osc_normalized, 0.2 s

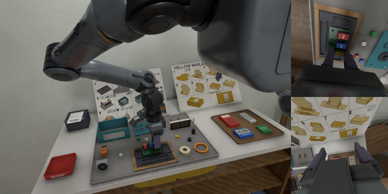R 537 -260 214, 42 0 -91, 0 -100 0, 94. L 302 216 60, 0 0 -100, 100 0 0, 32. Base. Camera -278 320 557, 90 -12 -42, -18 -98 -10

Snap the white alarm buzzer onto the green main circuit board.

[0.000, 0.000, 0.000, 0.000, 0.000, 0.000, -1.00, 0.001, 0.034, 0.163, -0.002, 0.001, -0.046, 0.32, 0.000, 0.000, 0.000]
